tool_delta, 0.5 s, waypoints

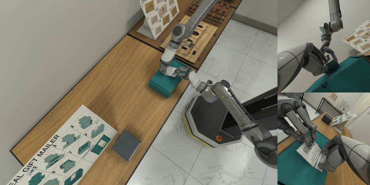R 154 726 499, 0 100 0, -62 0 -79, 34, tips 14 25 134, 26 75 135, 7 76 135, -11 44 71. L 217 704 447, -70 50 51, 36 87 -35, 7, tips 17 -39 134, 26 -63 135, 7 -62 135, -11 -45 62. Base. Camera 1548, -4 91 41, 100 4 0

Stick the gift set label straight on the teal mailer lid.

R500499508500500500501t500500500i501504501m500500500r500500500 L499500501500500500536t496522499i500487501m500487501r500502509 B500500500
